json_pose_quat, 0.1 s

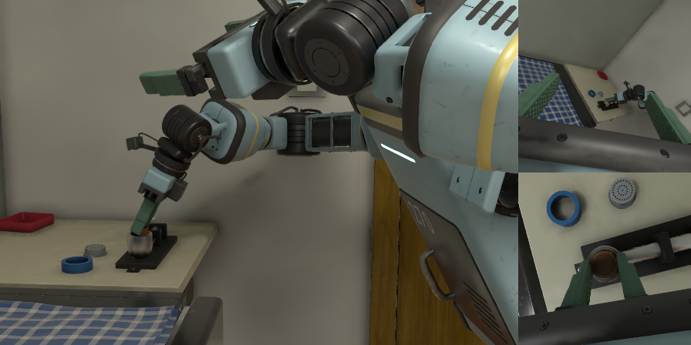R 558 -367 927, 43 -11 -89, -23 -97 1, 32. L 448 242 1247, 59 -80 -7, -71 -56 42, 110. Base. Camera 447 976 1248, -8 -98 -16, -100 8 0
{"right": {"position": [0.558, -0.367, 0.927], "rotation": [0.033, 0.967, -0.109, 0.227], "gripper": 0.032}, "left": {"position": [0.448, 0.242, 1.247], "rotation": [0.434, 0.709, -0.180, 0.527], "gripper": 0.110}, "base": [0.000, 0.000, 0.000]}

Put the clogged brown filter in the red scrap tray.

{"right": {"position": [0.558, -0.366, 0.951], "rotation": [0.033, 0.966, -0.109, 0.231], "gripper": 0.000}, "left": {"position": [0.447, 0.242, 1.247], "rotation": [0.434, 0.708, -0.180, 0.527]}}
